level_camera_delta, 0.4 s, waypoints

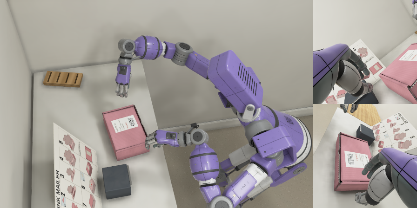R -136 1400 1275, -1 100 -4, -18 -4 -98, 44, tips 15 17 124, 21 76 125, 4 76 125, -13 77 122. L -7 1397 957, -57 82 6, 82 57 -8, 18, tips 15 -30 124, 21 -63 125, 4 -63 125, -13 -64 121. Base. Camera 1559, 1 76 65, 100 -1 0

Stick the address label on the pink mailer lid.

done
